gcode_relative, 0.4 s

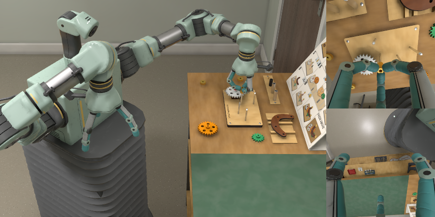R 333 -189 311, 0 0 -100, 0 100 0, 142, tips 0 -82 147, 71 41 147, -71 41 147. L 413 477 83, 0 0 -100, 82 -57 0, 9, tips 0 13 132, 11 -6 132, -11 -5 132. Base. Camera 1037 -872 1163, -47 63 -63, 81 59 -1

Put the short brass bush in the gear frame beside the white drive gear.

T2 G91 G1 X1.0 Y-0.4 Z-7.7 A0.0 B0.0 C0.0 S0.0
